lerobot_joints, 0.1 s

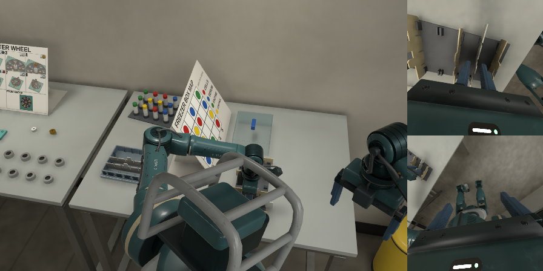R joints 135 33 -83 94 -46 115 -106, 328 -128 447, 0 0 -100, 0 -100 0, 110. L joints 85 54 -97 102 -95 80 -6, 456 258 41, 0 0 -100, -82 -57 0, 23. Torso joints 407. Base. Camera -228 -261 1122, 50 54 -68, 72 -69 -2
{"right_j1.pos": 134.8, "right_j2.pos": 32.8, "right_j3.pos": -82.8, "right_j4.pos": 94.1, "right_j5.pos": -46.5, "right_j6.pos": 115.0, "right_j7.pos": -106.0, "right_grip.pos": 100, "left_j1.pos": 85.2, "left_j2.pos": 53.9, "left_j3.pos": -97.2, "left_j4.pos": 102.4, "left_j5.pos": -95.2, "left_j6.pos": 79.8, "left_j7.pos": -6.3, "left_grip.pos": 21, "t1.pos": 407.3, "forward.pos": 0.0, "left.pos": 0.0, "turn_left.pos": 0.0}

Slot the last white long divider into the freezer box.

{"right_j1.pos": 134.8, "right_j2.pos": 32.8, "right_j3.pos": -82.8, "right_j4.pos": 94.1, "right_j5.pos": -46.5, "right_j6.pos": 115.0, "right_j7.pos": -106.0, "right_grip.pos": 100, "left_j1.pos": 85.2, "left_j2.pos": 54.0, "left_j3.pos": -97.2, "left_j4.pos": 102.4, "left_j5.pos": -95.2, "left_j6.pos": 79.8, "left_j7.pos": -6.3, "left_grip.pos": 0, "t1.pos": 407.3, "forward.pos": -0.2, "left.pos": 0.1, "turn_left.pos": 0.0}
